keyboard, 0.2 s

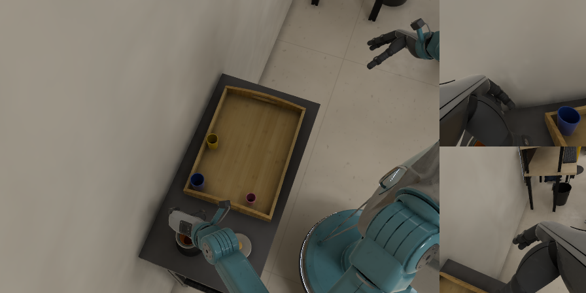R 370 1006 704, -78 62 -7, 26 42 87, 96, tips 15 -12 123, 21 106 124, 4 106 125. L -128 1172 324, 6 85 52, 99 0 -11, 34, tips 15 -13 124, 15 -80 125, 6 -44 74. Base. Camera 1284, -3 92 40, 100 4 0

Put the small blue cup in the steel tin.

L> d2 f3 w36 e4 x1
